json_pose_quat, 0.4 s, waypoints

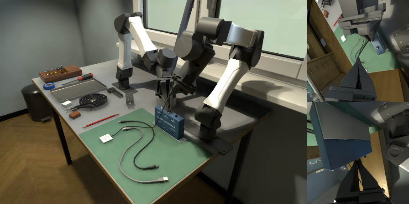R 152 174 105, 51 79 -35, -84 55 2, 7. L 181 209 199, 37 -36 -86, -57 64 -51, 0. Camera 623 645 513, -56 -67 -49, -77 64 -1
{"right": {"position": [0.152, 0.174, 0.105], "rotation": [0.497, -0.386, 0.727, 0.276], "gripper": 0.007}, "left": {"position": [0.181, 0.209, 0.199], "rotation": [0.114, -0.348, 0.899, -0.242], "gripper": 0.000}}

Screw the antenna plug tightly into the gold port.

{"right": {"rotation": [0.550, -0.227, 0.789, 0.157], "gripper": 0.000}, "left": {"rotation": [0.116, -0.347, 0.899, -0.242]}}
